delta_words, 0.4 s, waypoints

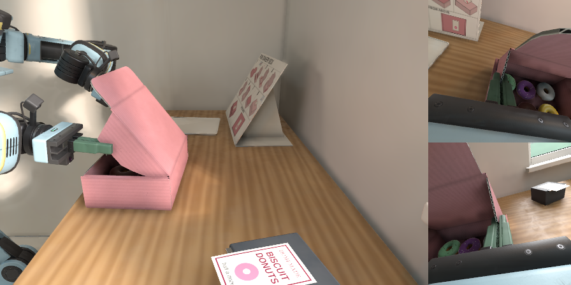R -215 230 585, 99 11 -4, -4 1 -100, 2. L -201 211 838, 85 53 -3, -2 -3 -100, 2. Base. Camera 368, 0 35 94, 100 0 0

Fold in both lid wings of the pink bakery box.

R left 3 down 4 near 3 tipnear 1 ccw 2 tipright 1 close 2 L left 3 down 6 away 3 tipaway 2 cw 2 tipright 1 close 2 B500500500
